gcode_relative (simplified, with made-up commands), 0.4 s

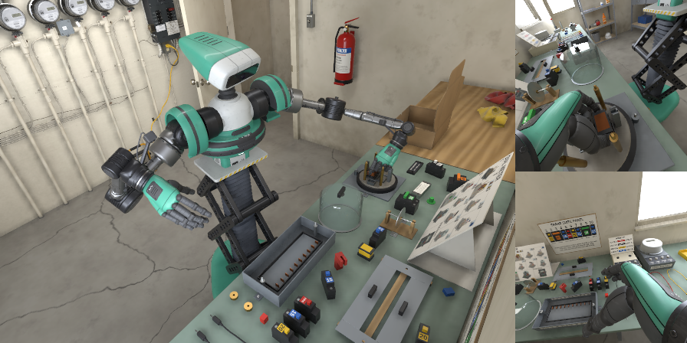R 422 -375 372, 12 70 -71, 98 -18 -1, 96, tips 15 -12 123, 21 106 124, 4 106 125, -13 107 122, -28 104 102. L 407 450 64, -36 -7 -93, -20 98 0, 22, tips 14 -21 124, 15 -73 125, 6 -45 63, -10 -43 56, -22 -42 50. Base. Camera 1066 -623 912, -68 47 -57, 62 78 -9

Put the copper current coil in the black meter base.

T2 G91 G1 X0.2 Y0.0 Z-1.0 A0.0 B0.0 C0.0 S25.6
T2 M100 (thumb) -1.5 18.6 3.9
T2 M100 (index) -3.1 -19.3 4.2
